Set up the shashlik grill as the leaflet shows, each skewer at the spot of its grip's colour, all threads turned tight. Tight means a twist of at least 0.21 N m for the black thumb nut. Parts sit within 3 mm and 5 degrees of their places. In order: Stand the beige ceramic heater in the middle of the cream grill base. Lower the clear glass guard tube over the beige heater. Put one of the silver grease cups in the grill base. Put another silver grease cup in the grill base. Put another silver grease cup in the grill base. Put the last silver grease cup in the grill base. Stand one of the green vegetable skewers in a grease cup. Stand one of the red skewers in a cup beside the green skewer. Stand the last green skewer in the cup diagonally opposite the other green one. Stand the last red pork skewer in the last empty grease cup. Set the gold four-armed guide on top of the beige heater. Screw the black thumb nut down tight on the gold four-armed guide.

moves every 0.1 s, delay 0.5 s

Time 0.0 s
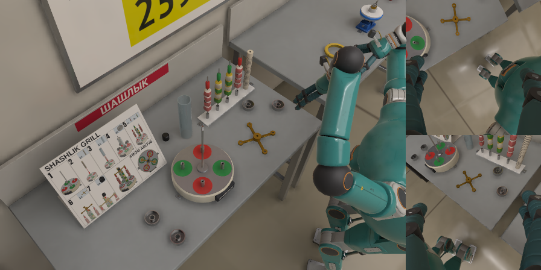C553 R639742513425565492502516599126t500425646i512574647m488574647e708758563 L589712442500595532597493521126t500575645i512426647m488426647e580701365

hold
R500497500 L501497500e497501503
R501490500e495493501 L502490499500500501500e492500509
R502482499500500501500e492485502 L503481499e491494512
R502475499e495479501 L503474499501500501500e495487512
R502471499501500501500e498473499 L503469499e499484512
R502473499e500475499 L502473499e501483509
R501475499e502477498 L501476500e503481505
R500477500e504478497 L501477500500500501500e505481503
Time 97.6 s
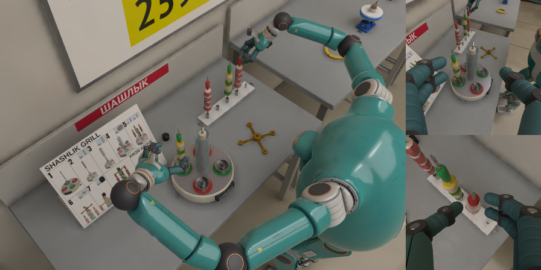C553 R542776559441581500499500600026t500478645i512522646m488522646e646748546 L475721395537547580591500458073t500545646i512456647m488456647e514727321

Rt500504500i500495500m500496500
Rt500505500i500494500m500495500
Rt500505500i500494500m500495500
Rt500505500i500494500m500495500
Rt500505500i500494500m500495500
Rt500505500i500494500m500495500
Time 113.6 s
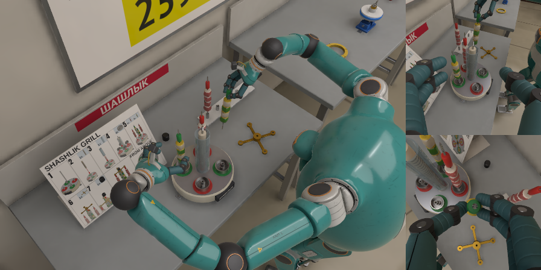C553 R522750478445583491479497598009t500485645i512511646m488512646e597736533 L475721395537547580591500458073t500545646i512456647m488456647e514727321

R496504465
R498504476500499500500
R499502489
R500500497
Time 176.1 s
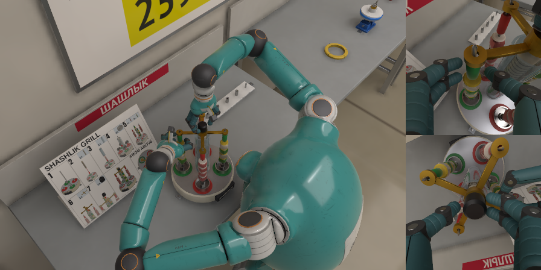C553 R498748444500600500414500449035t500473645i512525646m488525647e542707502 L476767442521557579597500475030t500524645i512477647m488477647e454741322

R500500501500506500500t500505500i500496500
R500500500500508500500t500505500i500496500m500494500
R500500500500512500500t500505500i500501500m500499499
R500500500500516500500t500503499i500498500m500496499
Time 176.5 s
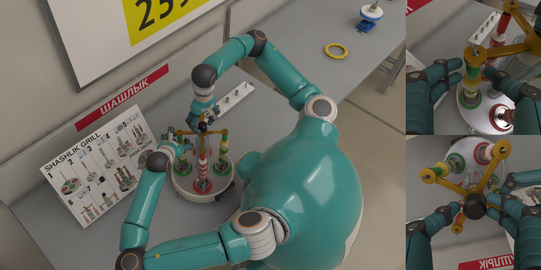C553 R499749444500600500414500448034t500473645i512525646m488525647e542707502 L476767442521557579597500475030t500524645i512477647m488477647e454742322

R501500500500523500500t500510496i500492498m500490497
R500500499500531500500t500517492i500485495m500484494e503491499
R500500499500540500500t500519492i500484495m500483494
R500500499500548501500t500519492i500484494m500483494
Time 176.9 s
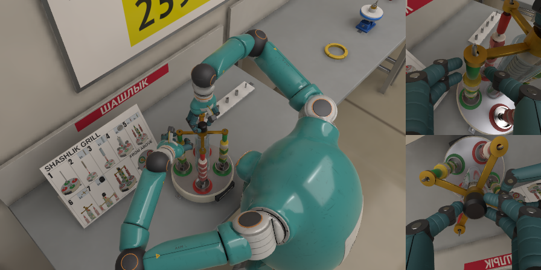C553 R498749444500600500410500457025t500479646i512521647m488521647e542707502 L476767442521557579597500475030t500524645i512477647m488477647e454741322

R500499499500551501500e506487498
R500499499499553500500
R500499499499553500500
R500499500500553500500e505487497
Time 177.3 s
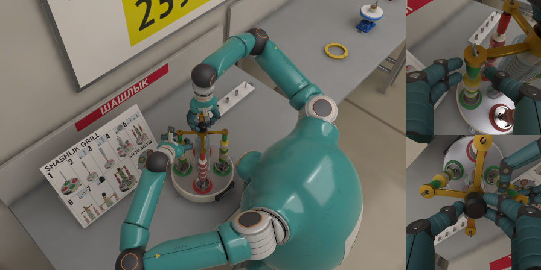C553 R498749445501600500400501495022t500481645i512520646m488519646e544704502 L476767442521557579597500475030t500524645i512477647m488477647e454742323

R500499500500553500500
R500499500500552501500
R500500500500552501500e506486496
R501500500500552500500
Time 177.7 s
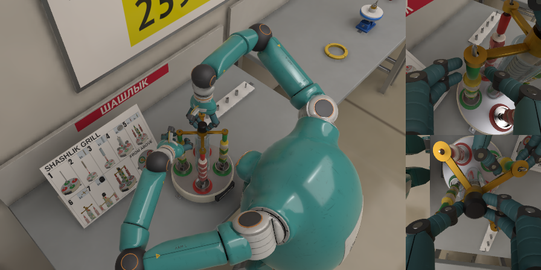C553 R498749444500600500424501565021t500481645i512520646m488519646e546699501 L476767442521557579597500475030t500524645i512477647m488477647e454741322

R501499501500553500500
R501499501500553500500
R501500501500553500500e506486494
R501500501500552500500
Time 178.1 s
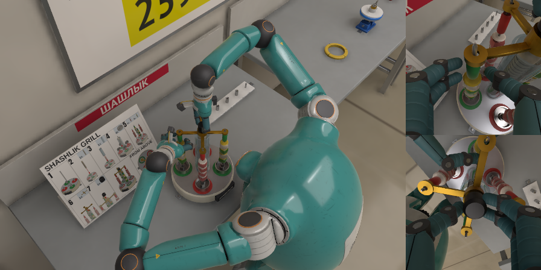C553 R498749444500600500491500600021t500481645i512520646m488519646e548693499 L476767442521557579597500475030t500524645i512477647m488477647e454742322

R501499501500552500500
R501500501500553500500
R502500500500553500500e507485493
R502500500500552500500
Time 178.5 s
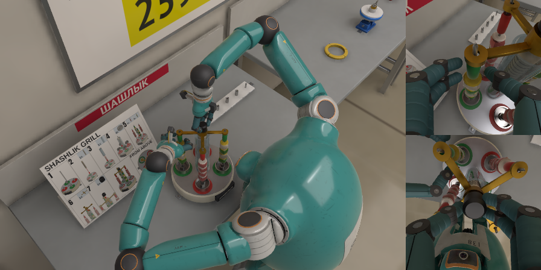C553 R498749444500600500564500577021t500480645i512520646m488518646e550688497 L476767442521557579597500475030t500524645i512477647m488477647e454741322

R502500500500552500500
R502499500501553500500i500486495m500486495
R502500500500553500500e506484489
R503500500500552500500
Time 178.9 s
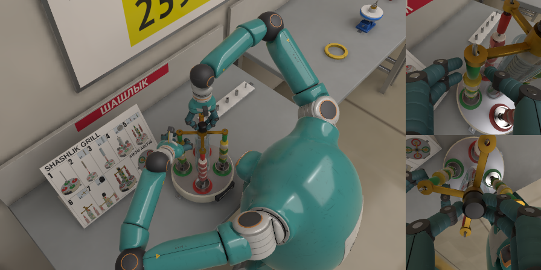C553 R497749444500600499600500510021t500480645i512519646m488518646e552682495 L476767442521557579597500475030t500524645i512477647m488477647e454742323

R503500500500552500500
R503500500500552500500
R503500500500552500500e507484485
R503500499500552500500
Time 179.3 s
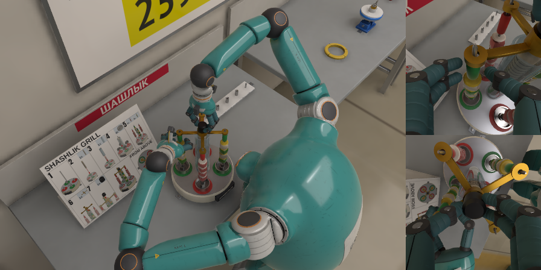C553 R497749445500600500578500437021t500480645i512519646m488518646e555677491 L476767442521557579597500475030t500524645i512477647m488477647e453742323

R503500499500553500500
R503500499500549500500
R502500499500531499500
R502500499500511499500
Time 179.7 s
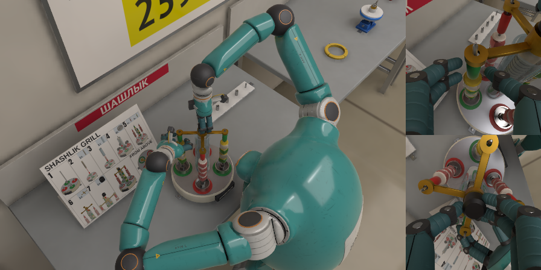C553 R498749445500600500512500401021t500480645i512519646m488518646e558671486 L476767442521557579597500475030t500524645i512477647m488477647e454742322

hold
hold
R502500499500498500500t500515494i500489496m500489496 Lt500496500i500504500m500504500
R502500499500496500500t500505498i500496499m500496499 Lt500495500i500505500m500505500
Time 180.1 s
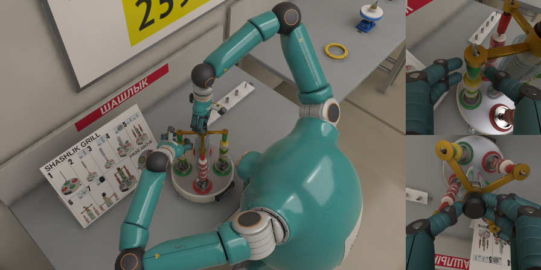C553 R498749445500600500443500418021t500480645i512519646m488518647e559666480 L476767442521557579597500475030t500524645i512477647m488477647e453742323

R502500499500494499500t500499500i500501500m500501500 Lt500495500i500505500m500505500
R502500499500492499500t500498500i500502500m500502500 Lt500495500i500505500m500505500
R502500499500489500500t500497500i500503500m500503500 Lt500495500i500505500m500505500
R501500500500485500500t500496500i500504500m500504500 Lt500495500i500505500m500505500
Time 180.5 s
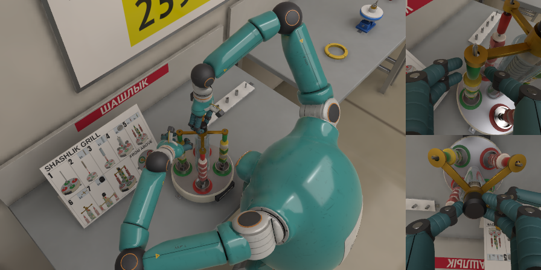C553 R498749445500600500439500420021t500480645i512519646m488518647e560666480 L476767442521557579597500475030t500524645i512477647m488477647e453742323

R500500500501478499500i500502500 Lt500495500i500505500m500505500
R499501500501469499500 Lt500501500i500501500m500502500
R499500500500459500500 Lt500496498i500503498m500503498
R500500500499451500500m500502500 Lt500491496i500506497m500506497
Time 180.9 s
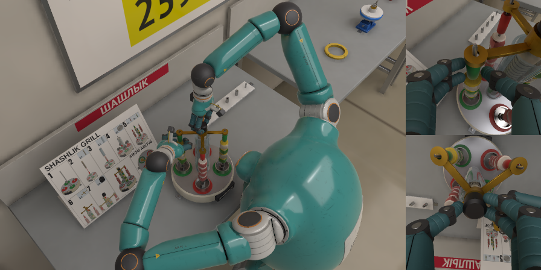C553 R498749445500600499446500416026t500478645i512522646m488521647e559666481 L476767442521557579597500475018t500518645i512483647m488483647e454742322

R500500500500448500500i500501500 Lt500488495i500508497m500507497
R499500500500447500500t500499500e494513511
R499500500500447499500
R500500500500448499500
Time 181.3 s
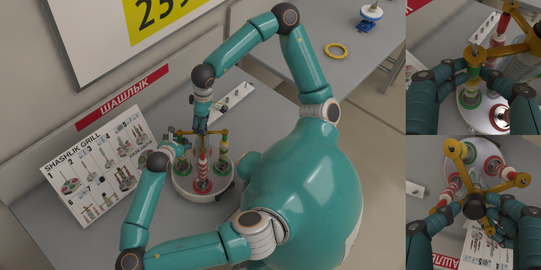C553 R498749445500600500491500400033t500474645i512524646m488524647e558670485 L476767442521557579597500475014t500517646i512486647m488486647e454742322

R500501500500448500500
R500500499500448500500e495511507
R500500499500447500500
R500500499500447500500
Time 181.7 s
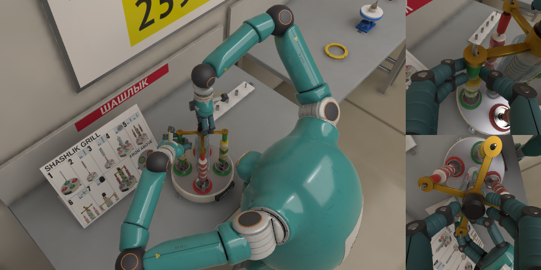C553 R498749445500600500555500417034t500474645i512525646m488526647e555676490 L476767442521557579597500475011t500515645i512486646m488486646e454741322

R500500500501448500500
R500500500501447500500e494512505
R500500499500447499500
R500500499500448499500
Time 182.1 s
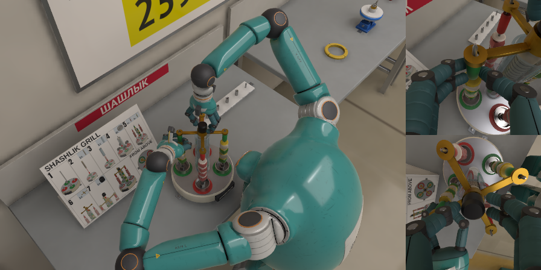C553 R498749444500600500598500480035t500473645i512525646m488526647e553682494 L476767442521557579597500475011t500515645i512487646m488486646e454742323

R500501499500448499500e495511505
R501500500500447500500
R501500500500447500500
R501499500500447500500
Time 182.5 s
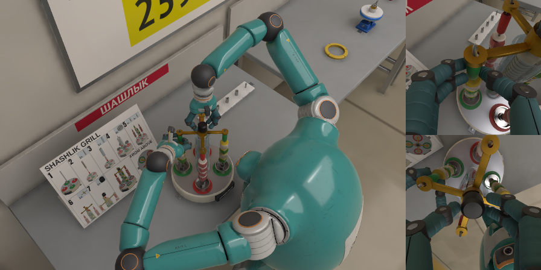C553 R498749444500600500584500554035t500473645i512525646m488526647e550688497 L476767442521557579597500475011t500515645i512487646m488486646e454741322

R500500500500447500500e495511503
R500500500500447500500
R501500500501448499500
R500500500501448499500
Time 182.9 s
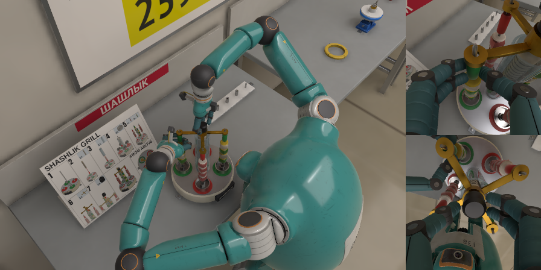C553 R498749444500600500522500598035t500473645i512525646m488526647e548693500 L476767442521557579597500475011t500515645i512487646m488486646e453742323

R500500500500447500500e496510502
R500500501500447500500
R501500501500447500500
R500501501500448499500
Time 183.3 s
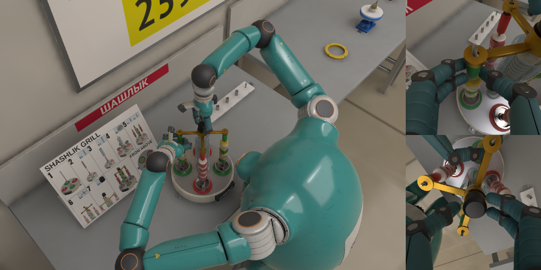C553 R498749444500600500446500584035t500473645i512525646m488526647e546698501 L476767442521557579597500475011t500515645i512487646m488486646e453742323

R500500501500448499500e496510501
R500500500500451500500
R500500500501469500500
R500501500501488500500
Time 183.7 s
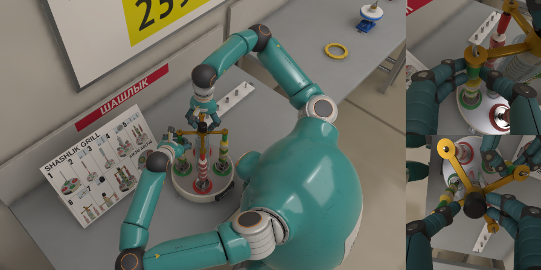C553 R499749444500600500402500522035t500473645i512525646m488526647e544704502 L476767442521557579597500475011t500515645i512487646m488486646e453742323

R499500500500498500500
R500500500
Rt500504500i500496500m500495499
R500500500500502500500t500505500m500494499
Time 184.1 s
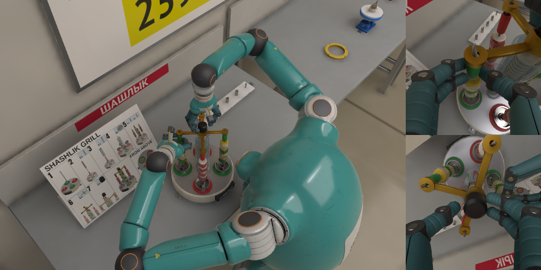C553 R499749445500600500412500452035t500473645i512525646m488526647e542708502 L476767442521557579597500475011t500515645i512487646m488486646e454742323

R500500500500504500500i500495500m500494500
R500500500500506500500t500505500i500495500m500499500
R500500500500508500500t500504500i500495500m500501500
R501500500500511500500t500502500i500499500
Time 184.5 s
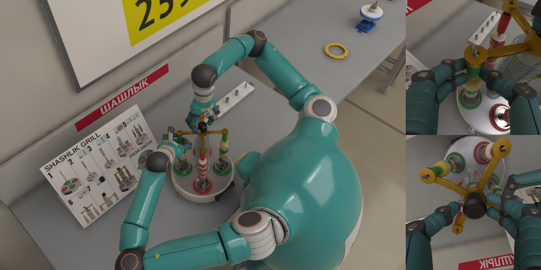C553 R498749445500600500414500448035t500473645i512525646m488526647e542708502 L476767442521557579597500475011t500515645i512487646m488486646e454742323

R501500500500516500500t500506498i500496499m500492498
R500500500500523500500t500511496i500492497m500489497
R500500500500531500500t500508497i500493498m500491498e504491499
R500500500500541500500t500509496i500492497m500491497
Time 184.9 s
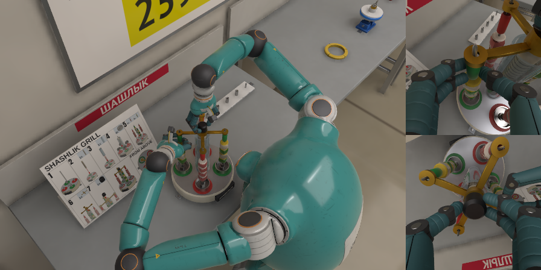C553 R498749444500600500411500454025t500479645i512520647m488522647e542707502 L476767442521557579597500475011t500515645i512487646m488486646e454742323

R500500500500548501500t500511496i500490497m500490497
R500500500500551501500t500513495i500489496m500488496e506487499
R500499501500552500500t500515494i500487496m500487496
R501499501499553500500t500517493i500486495m500486495
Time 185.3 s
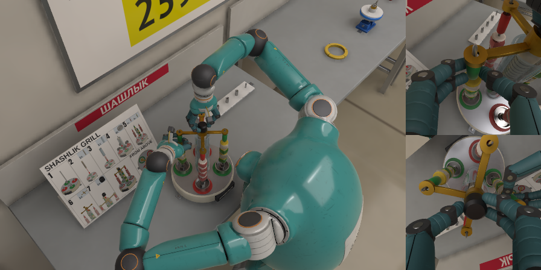C553 R498749444500600500402500481022t500481645i512519646m488521646e543705502 L476767442521557579597500475011t500515645i512487646m488486646e454742323

R501499501500553500500t500518492m500485495
R501500501500553500500e506486497
R501500501500552500500 L500500500
R502499501500552501500
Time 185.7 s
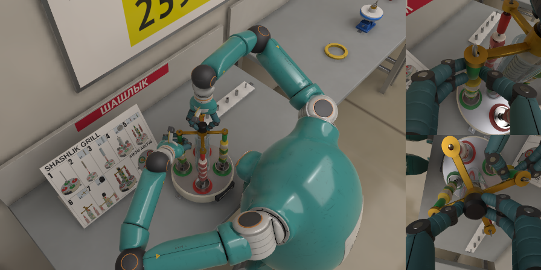C553 R498749444500600500413500549021t500481645i512519646m488521646e545700501 L476767442521557579597500475011t500515645i512487646m488486646e454742323

R502499501500552500500
R502500501500552500500e506486495
R502500500500553500500
R502499500500552500500
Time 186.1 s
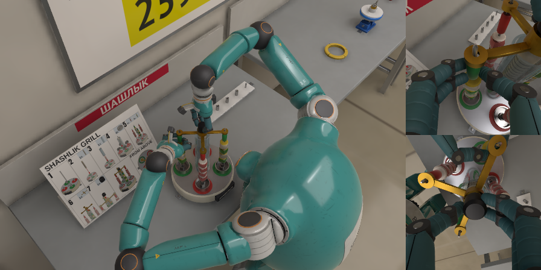C553 R498749444500600500473500596021t500481645i512518646m488520646e547695500 L476767442521557579597500475011t500515645i512487646m488486646e453742323

R502499500500552500500e507485494
R502500500500552500500
R502500500500552500500
R502499499500553500500
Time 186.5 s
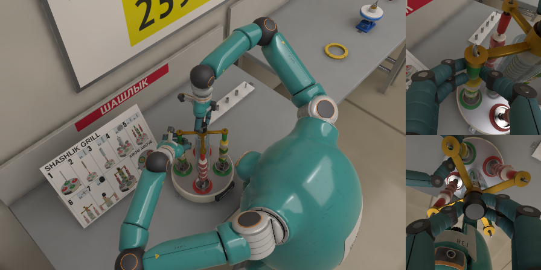C553 R497749444500600500548500588021t500481645i512518646m488520646e549690498 L476767442521557579597500475011t500515645i512487646m488486646e454742322

R502500499500553501500e507485492
R502500499500552501500
R502499499500552500500
R502499499499552500500
